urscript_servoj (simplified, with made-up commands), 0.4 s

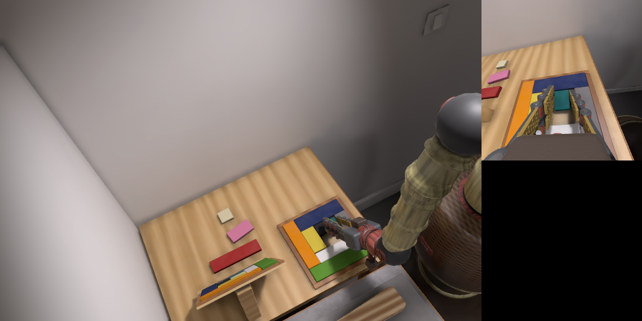R joints -10 17 41 115 92 -49 3, 449 -136 63, 19 -74 -65, -98 -11 -16, 33. Torso joints 182. Base. Camera 760 415 1239, -8 -61 -79, -94 31 -14
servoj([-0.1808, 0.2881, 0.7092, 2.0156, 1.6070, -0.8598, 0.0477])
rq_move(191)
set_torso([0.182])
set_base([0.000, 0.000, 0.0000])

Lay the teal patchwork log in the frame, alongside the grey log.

servoj([-0.2519, 0.3130, 0.7017, 2.0041, 1.6681, -0.8601, 0.0502])
rq_move(207)
set_base([0.000, 0.000, -0.0002])
